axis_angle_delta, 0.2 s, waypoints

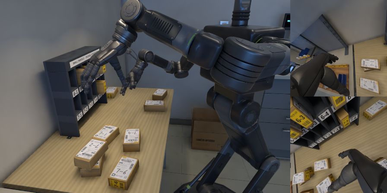R 396 -339 1010, 46 71 -53, 35 -70 -63, 96, tips 15 -12 123, 23 105 125, 6 107 125, -10 40 66, -22 39 60. L 566 93 1203, 0 0 -100, -100 0 0, 96, tips 15 12 123, 21 -106 124, 4 -106 125, -13 -107 122, -28 -104 102. Base. Camera 641 686 1412, -30 -87 -40, -94 33 -3

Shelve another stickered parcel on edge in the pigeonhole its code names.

right position: 0.3 4.5 -3.2; rotation: -0.54 -0.39 0.75 17.5; thumb: 0.0 0.0 0.0; index: 0.0 0.1 0.0; middle: 0.0 0.0 0.0; ring: 0.0 0.0 0.0; little: 0.0 0.0 0.0
left position: 0.0 0.0 0.0
base: 0.0 0.0 0.0
